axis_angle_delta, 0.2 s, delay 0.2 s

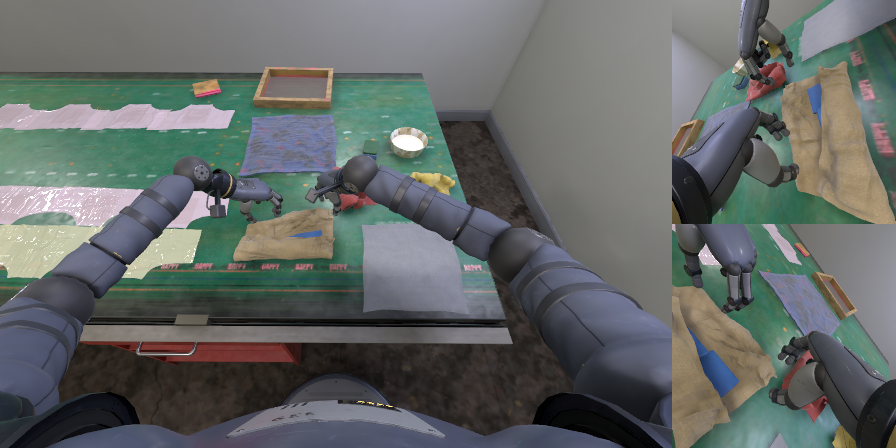R 599 17 920, 0 0 -100, 86 50 0, 46, tips 15 16 125, 24 77 125, 7 78 126, -10 40 66, -21 39 59. L 573 197 902, 1 -2 -100, -45 89 -2, 46, tips 15 -16 124, 23 -77 125, 6 -78 125, -10 -40 66, -22 -39 60. Base. Head 0 55. Camera 122 0 1504, 57 0 -82, 0 -100 0

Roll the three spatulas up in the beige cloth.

right position: 0.0 0.0 0.0; gripper: 4.6; thumb: 0.0 0.0 0.0; index: 0.0 0.0 0.0; middle: 0.0 0.0 0.0; ring: 0.0 0.0 0.0; little: 0.0 0.0 0.0
left position: 0.4 -1.6 -1.6; rotation: -0.10 -0.05 -0.99 8.5; thumb: 0.0 0.0 0.0; index: 0.0 0.0 0.0; middle: 0.0 0.0 0.0; ring: 0.0 0.0 0.0; little: 0.0 0.0 0.0
base: 0.0 0.0 0.0
